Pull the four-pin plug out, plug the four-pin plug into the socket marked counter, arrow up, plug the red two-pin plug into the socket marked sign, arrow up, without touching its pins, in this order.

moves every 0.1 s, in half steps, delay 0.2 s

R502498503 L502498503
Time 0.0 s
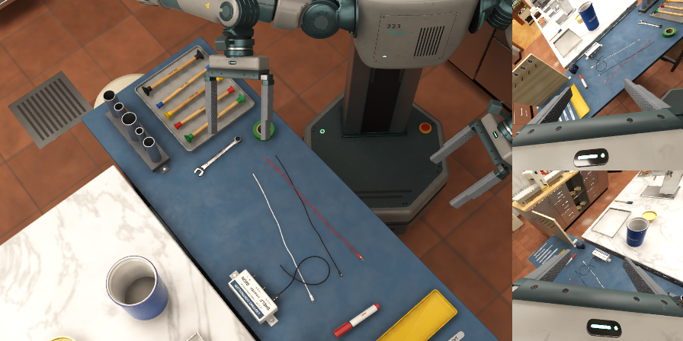C564 R471819424495562422412535533128e418812531 L586848405431565468485530594128e693863434

hold
R498500501
R493504499501502497500
R485510494502506495500
R479518491501508490500e494522494
R473526488502510487500e493528492 L503498501
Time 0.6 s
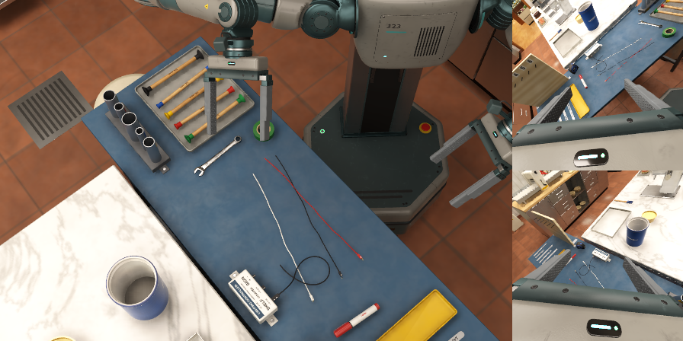C564 R470820424495562422413535533128e418812530 L586848406431565468485530594128e693862434

R468532484503510485500e491538489
R463540479506512483500e488546484
R461550476507514480500e489554476
R459560472509516479500e490558474
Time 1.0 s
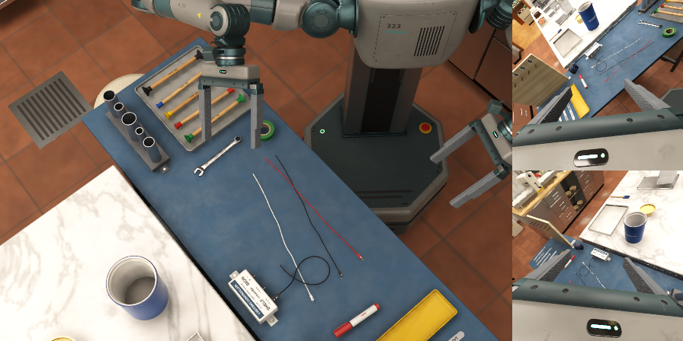C564 R465824421496564423417541538128e416817529 L586848406431565468485530594128e693862434

R461570467511516478500e491560468
R465580462511516478500e492562461
R473590456513516479500
R483598452515514478500e499574441
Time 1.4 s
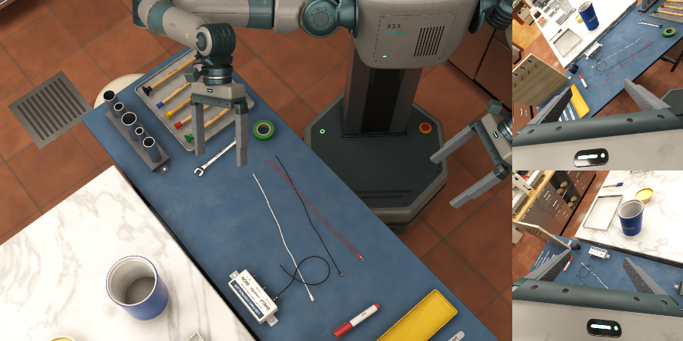C564 R458834416498568427426548547128e415828525 L586848405431565468485530594128e693863434

R491606448518514479500e502576430 Le500500500
R501612444520512482500e505576424
R514612439521512484500e513574408
R527612434521510488500e518570401
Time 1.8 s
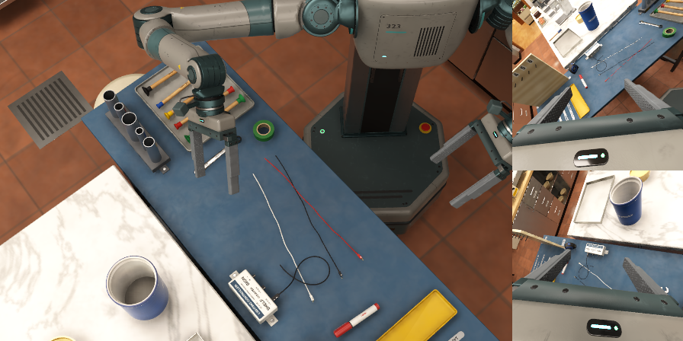C564 R455851407501575434437552558128e414838517 L586848405431565468485530594128e693862434

R542612431522508490500e524562395
R553610431522506495500e532554388
R560604432522504499500e536546388
R567598435523502503500e540534388
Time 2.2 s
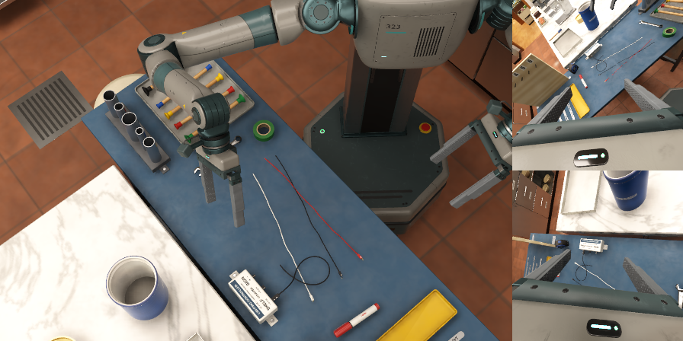C564 R459870396504582443444549567128e417849502 L586848405431565468485530594128e693862434

R571590438520502507500e547526387
R572582441520502512500e551516387
R571572442518500515500e556502386
R568562446515500519500e557492393
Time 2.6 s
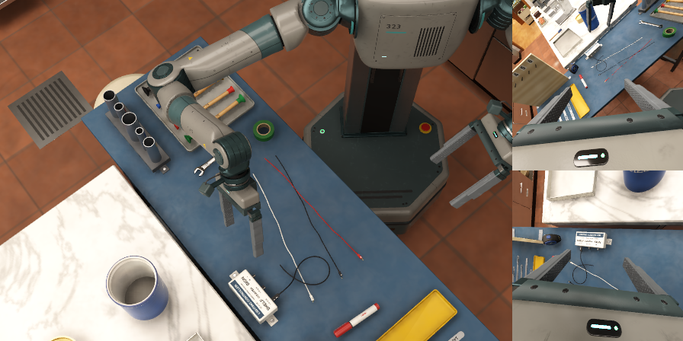C564 R470886385502589454444539573128e423856484 L586848405431565468485530594128e693862434

R563550449513500523500e561482395
R558540452510500526500e562476401
R551530456508500527500e563472408
R541520459507500528500e564468414
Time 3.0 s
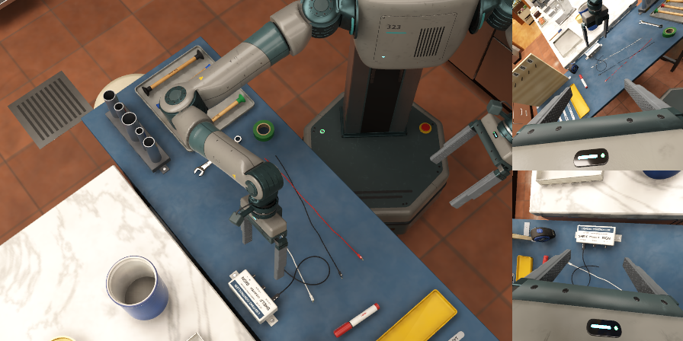C564 R481897376492592463441526577128e432855467 L586848405431565468485530594128e693862434

R534512463505500529500e559468426
R528504464500500530500e559462430
R521498468499500528500e555466439
R515492469499500526500e552462446
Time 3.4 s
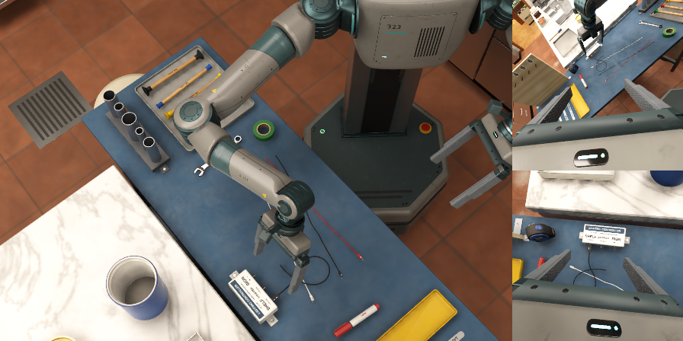C564 R487901369478592467438513577128e442850453 L586848405431565468485530594128e693862434

R510488474498500524500e545468457
R508486477497500523500e542468460
R505486481497502520500e535474469
R503488485497502515500e529480474
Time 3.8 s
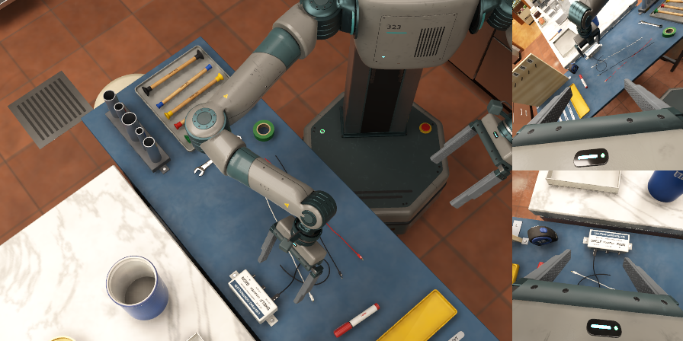C564 R490900364464587466437504577128e450844445 L586848405431565468485530594128e693862434

R501490490497502511500e522488481
R502492495e515490489
hold
hold
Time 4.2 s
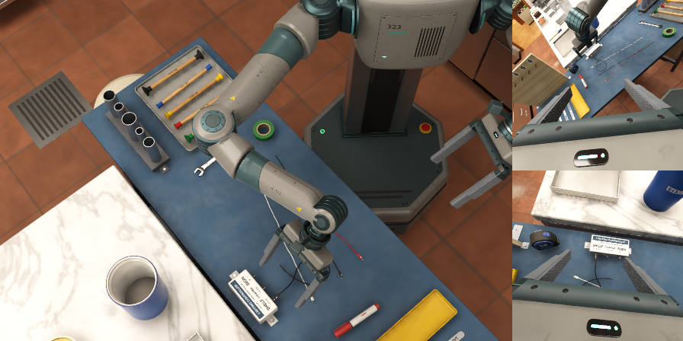C564 R490899361457583465437500578128e455840441 L586848405431565468485530594128e693862434

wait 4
R502496503
hold
hold
R500496504
hold
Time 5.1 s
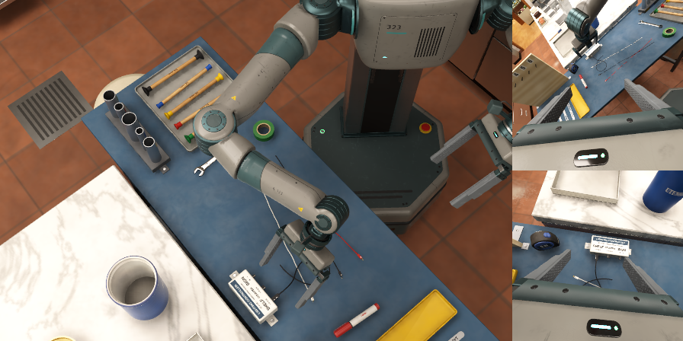C564 R491898361456583465437500578128e455839441 L586848405431565468485530594128e693862434

hold
hold
R497514499501500502467
R495534498501500502460
R491556496501498502460
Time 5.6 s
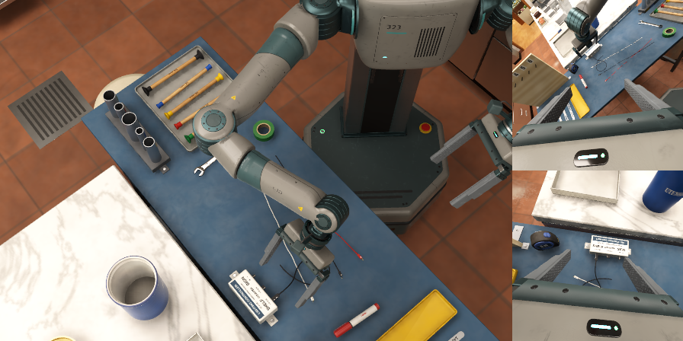C564 R491898361456583465437500578128e455839441 L586848405431565468485530594128e693862434

R490570494500498500460
R487568493498498501460
R487560493498500501465
R487548493
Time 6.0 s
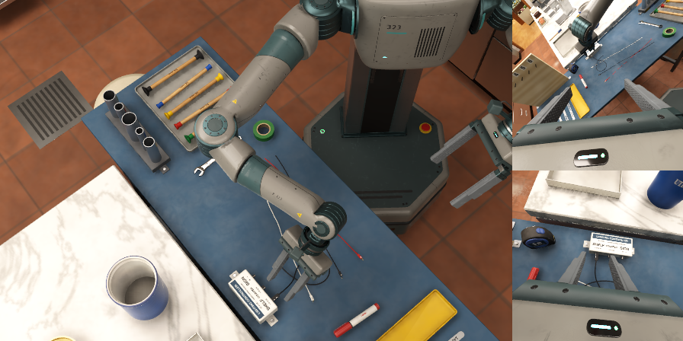C564 R489907360456583465437499578046e455843441 L586848405431565468485530594128e693862434

R490540494
R494526497
R497514499
R500506500
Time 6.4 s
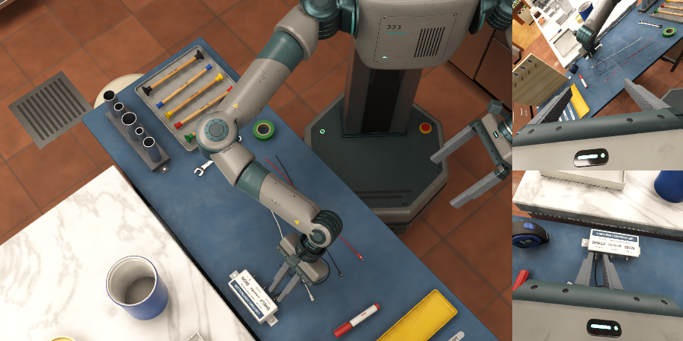C564 R487915359455582465437499578022e456848441 L586848405431565468485530594128e693862434

hold
hold
hold
R501502502
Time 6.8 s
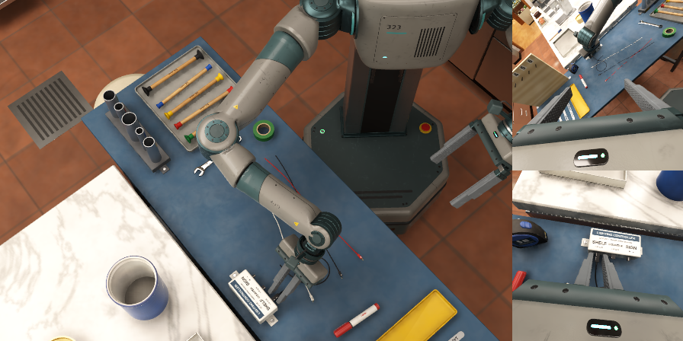C564 R487917359455582464437500578022e456849441 L586848405431565468485530594128e693862434

R503504501501500497478
hold
R501502502
hold
hold
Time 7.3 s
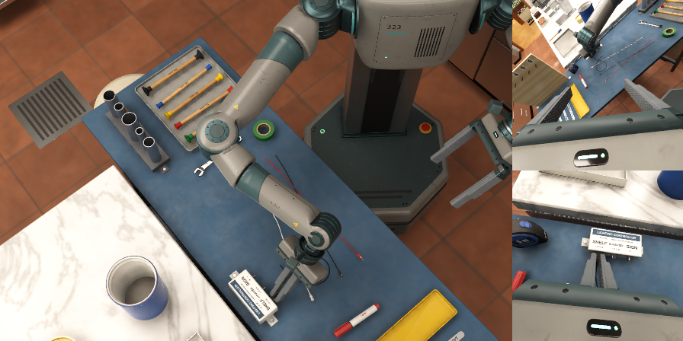C564 R487917358456583465437500578009e456849441 L586848406431565468485530594128e693862434

hold
R505502504
R509502509
R513502511
R516502516
R512502525
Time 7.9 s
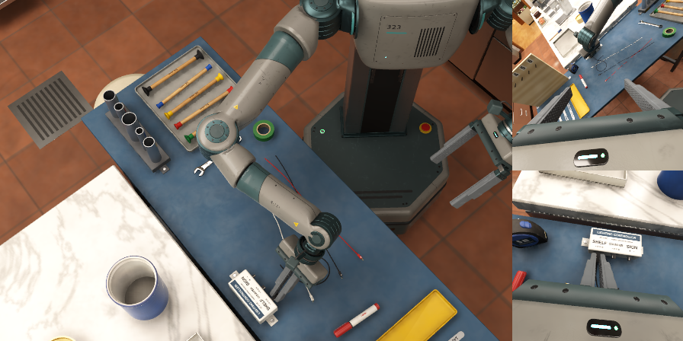C564 R487917359456582464437500578009e456849441 L586848405431565468485530594128e693862434

R502500533
R487498539
R476498543
R471498539
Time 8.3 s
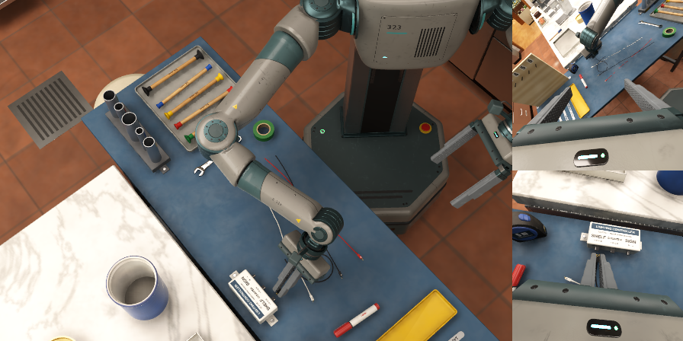C564 R489918362456583465437500578009e455850441 L586848405431565468485530594128e693862434

R473498529
R479498516
R487498505
R493496499
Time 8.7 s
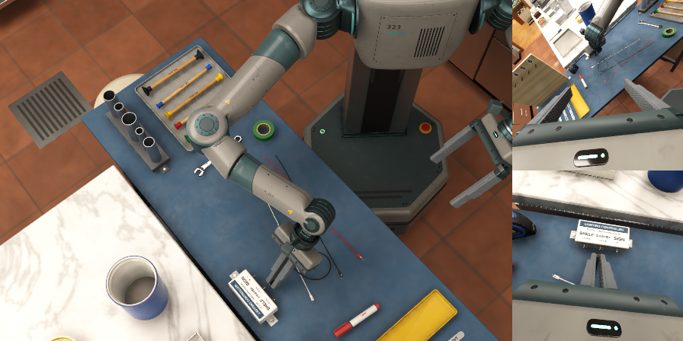C564 R484918368457583465437500578009e450850446 L586848406431565468485530594128e693862434

R496496497
R497496499
hold
hold
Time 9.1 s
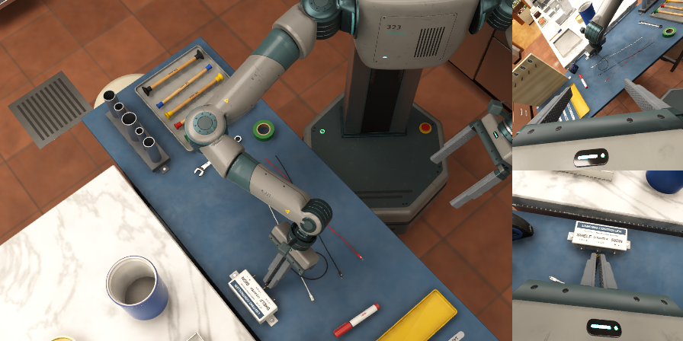C564 R483918368456583465437500578009e448850447 L586848405431565468485530594128e693862434

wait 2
R501496502
hold
R498494501
R497494499
R495496498
R495498498
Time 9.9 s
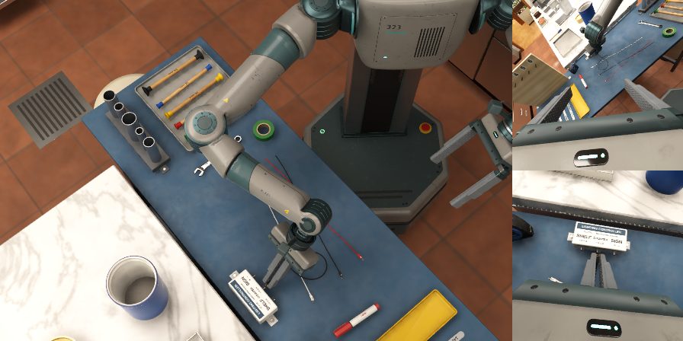C564 R482918368456583465437500578009e448849447 L586848405431565468485530594128e693862434

R494498497
R493498495
R490498494
hold
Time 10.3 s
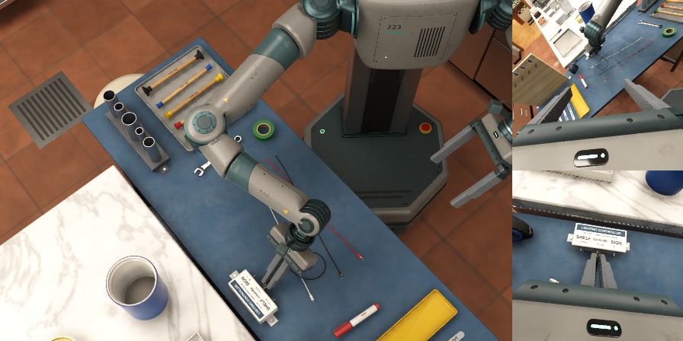C564 R482917367457583465437500578009e448849447 L586848406431565468485530594128e693862434

hold
hold
hold
hold
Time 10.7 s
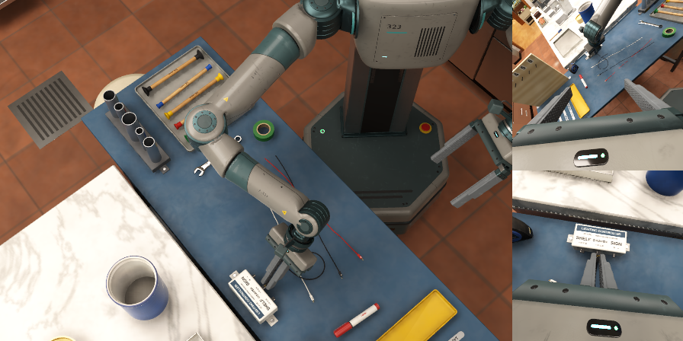C564 R481917367457583465437500578009e448849447 L586848406431565468485530594128e693862434

R493498495
R490498494
R489498492
R489498492
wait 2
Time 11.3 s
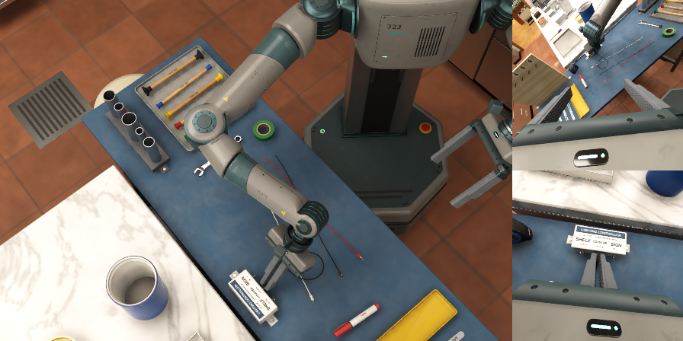C564 R481917366457583465437500578009e448849447 L586848406431565468485530594128e693862434

hold
R494498497
R497498499497500502511
hold
R503496505
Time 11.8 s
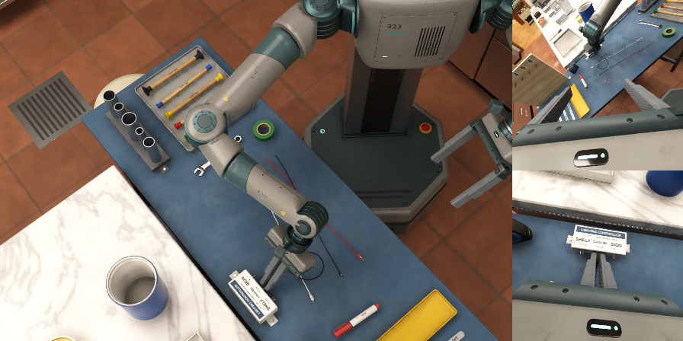C564 R481917366457584466437500578009e448849447 L586848406431565468485530594128e693862434

R511478512e503486496
R521460518
R536448523500492500500 L502498503
R550450527501480502500
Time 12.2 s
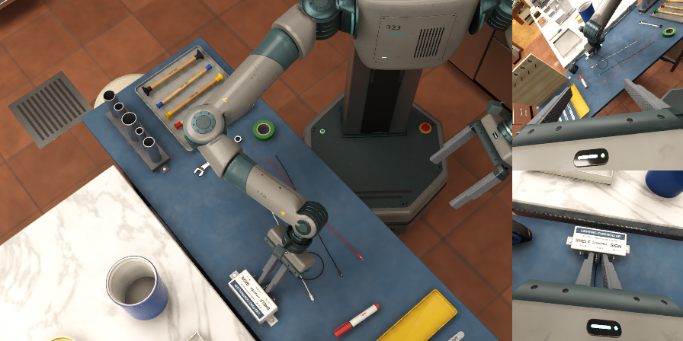C564 R480917366457583465437500578020e448849447 L586848405431565468485530594128e693862434

R557462523501468502500
R560478521500460500503
R561490519500456500500
R563496518500452500500
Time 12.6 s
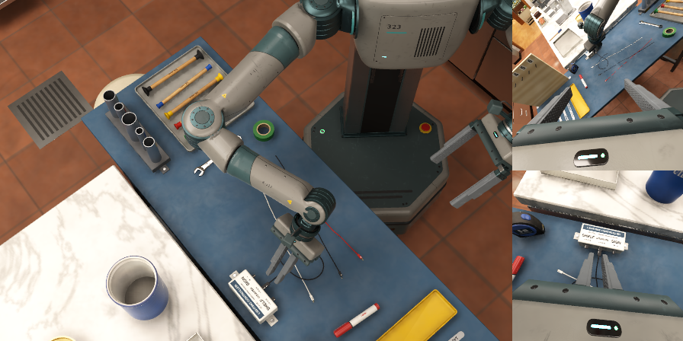C564 R487909370459583461430500572020e447845448 L586848405431565468485530594128e693862434

R564498517500452500500
R563498518500450500500
R563498518499452498500 L502498503
R564498519499450498500
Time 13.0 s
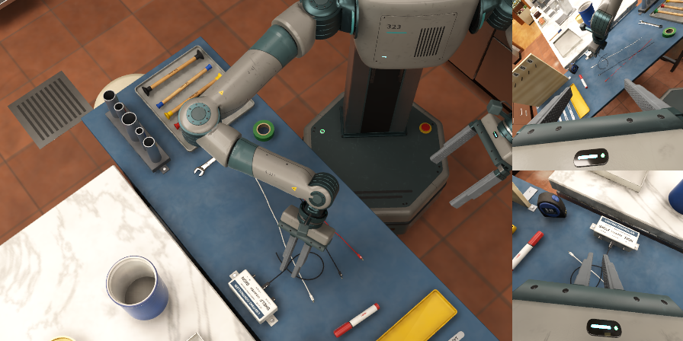C564 R497909372471583452414500552023e445844450 L586848405431565468485530594128e693862434

R564500519499452498503
R565500521500450500500
R565500521500452500500
R565498521500450500500
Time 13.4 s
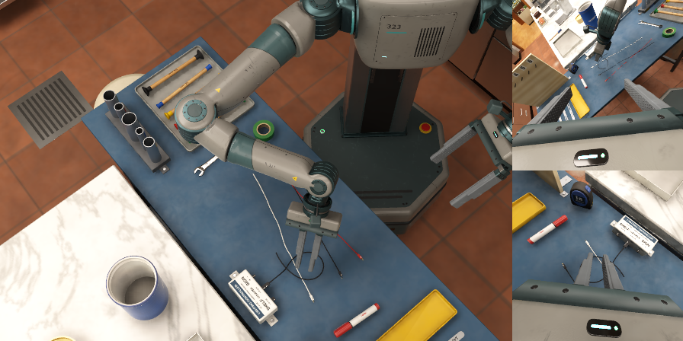C564 R507909375485582445404500526026e443844452 L586848406431565468485530594128e693862434

R565498521502450499500e494490506
R565498521502450499500
R563498522499452498500
R564498524499452498503
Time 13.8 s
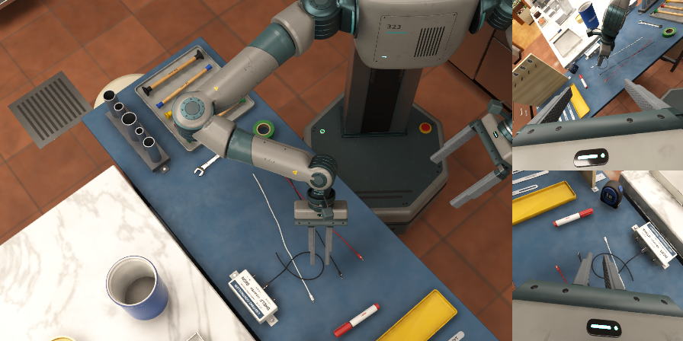C564 R517909379500583444400500499026e441844454 L586848406431565468485530594128e693862434

R564498524499452498500
R564498524500450500500
R564498524500450500500
R562500525500452500500
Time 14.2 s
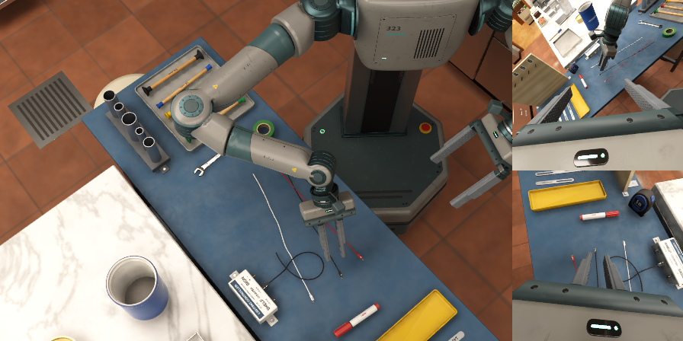C564 R527909382516582446404500472029e440843455 L586848406431565468485530594128e693863434

R558506522502456499500
R552514519502462499500
R540526510499472498500
R527532503
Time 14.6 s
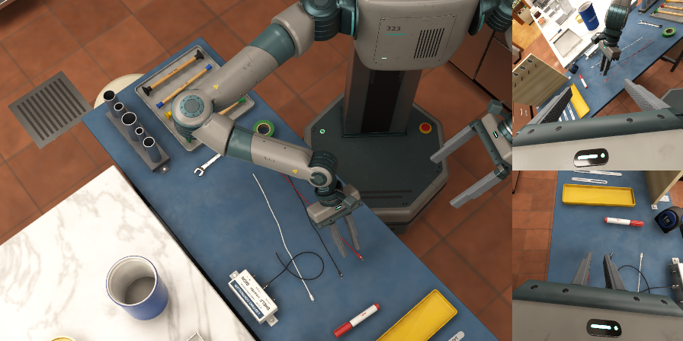C564 R537909386529583452415500448029e441843454 L586848406431565468485530594128e693863434

R514528501499492498500
R507516501
hold
R501502502
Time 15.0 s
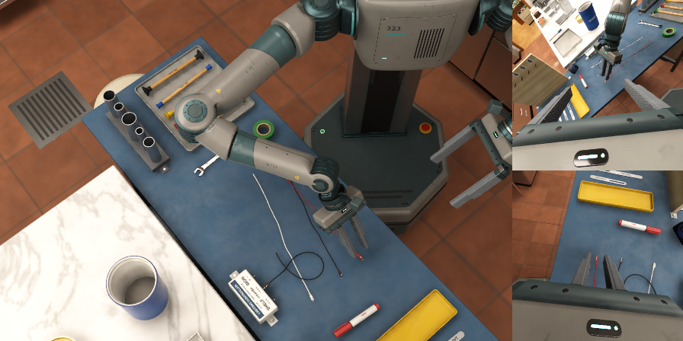C564 R542914387536582456422500438029e442845452 L586848405431565468485530594128e693863434

hold
hold
hold
R503514498501500502490
R506528494501498502488
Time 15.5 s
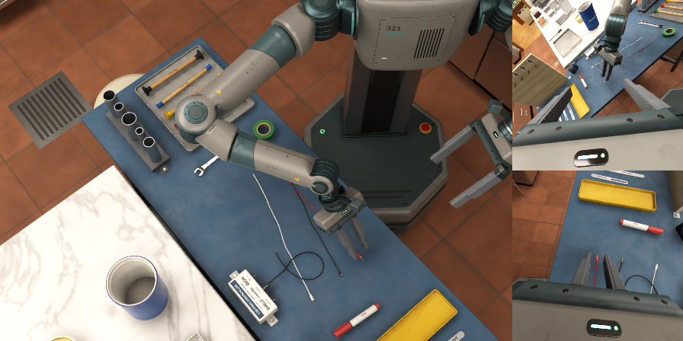C564 R543915387536582456422501437029e443846452 L586848406431565468485530594128e693863434

R508536493
R506532494
R503522498498498501500
R502512499
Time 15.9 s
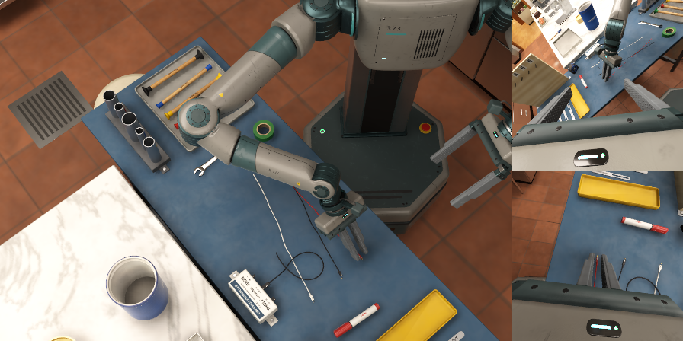C564 R543919386536583457423500437017e444848451 L586848405431565468485530594128e693863434

hold
hold
hold
R501502502500500500483
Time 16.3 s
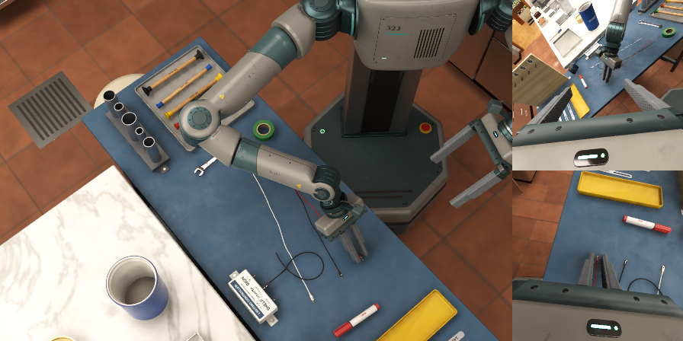C564 R544921385536583456423500436017e444849451 L586848406431565468485530594128e693863434

hold
hold
hold
hold
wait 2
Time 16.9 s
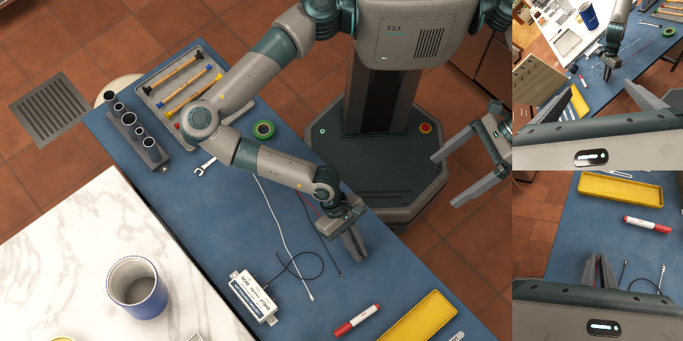C564 R544921385536583457423500436011e444849451 L586848406431565468485530594128e693863434

hold
hold
R500502500
hold
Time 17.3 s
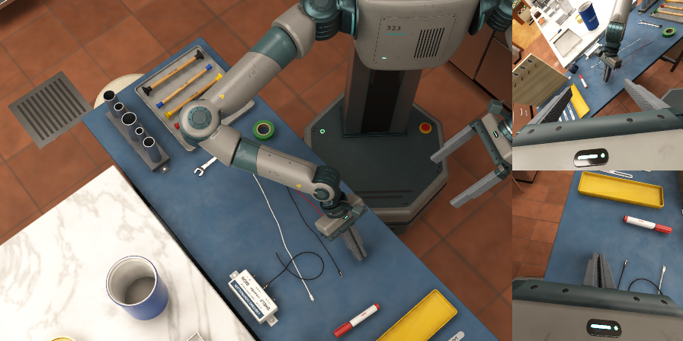C564 R544921385536583457423500436005e444849451 L586848406431565468485530594128e693863434

hold
hold
hold
R502490499
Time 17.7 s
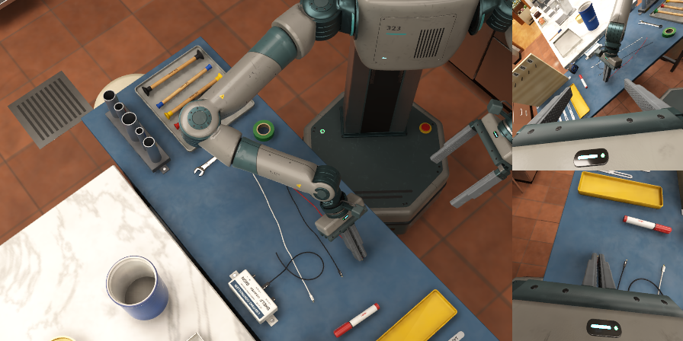C564 R544921385536582457423500436005e444849451 L586848406431565468485530594128e693863434

R503476496
R506456494
R507444496
R507446496
R507454496
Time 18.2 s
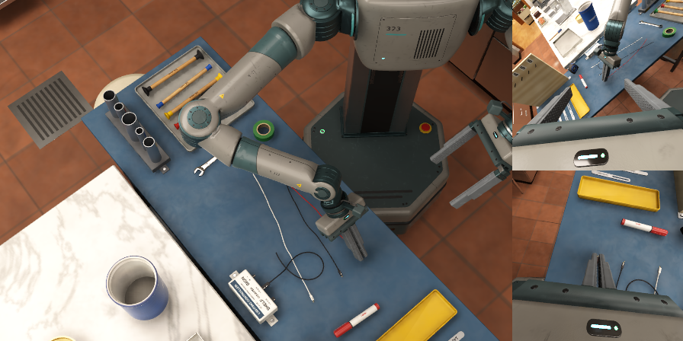C564 R544918384536583456423500436005e444848450 L586848405431565468485530594128e693863434

R505470497
hold
hold
hold
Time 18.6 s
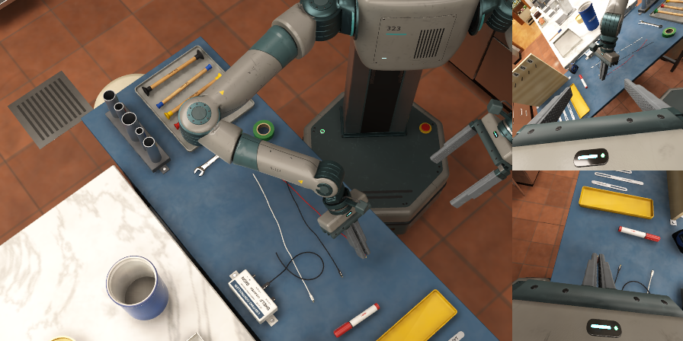C564 R545911384536583457423500436005e445844450 L586848406431565468485530594128e693863434

hold
R512490489
R524480473
R542466452500502500500
R555456435500504500500
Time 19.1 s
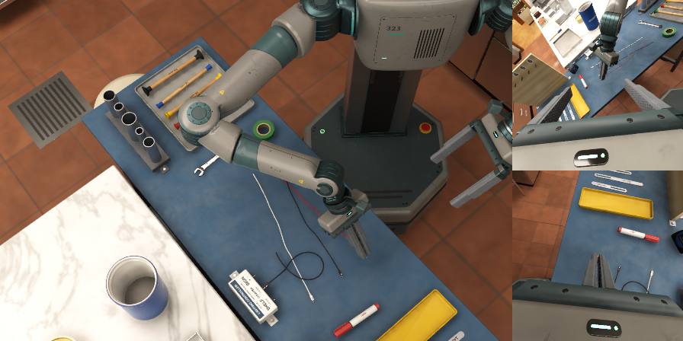C564 R545910383536583457423500436005e445843449 L586848406431565468485530594128e693863434

R562438426500512500500e576462435
R561422425498522501500
R550418433498530501500
R530428447498536501500
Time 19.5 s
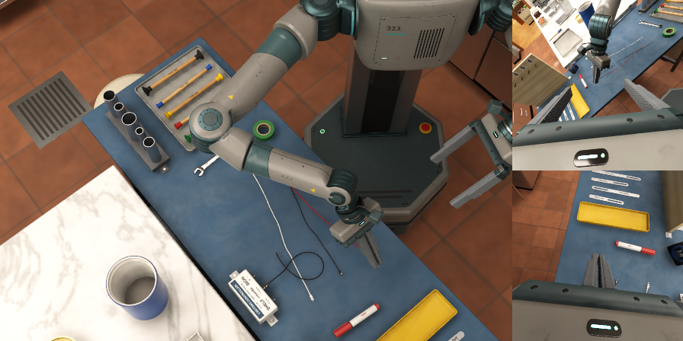C564 R553904374535583456422500438005e454840442 L586848405431565468485530594128e693862434

R494450469498542501500
R462472489498546501500
R437488503498548501500
R427494509500548500500
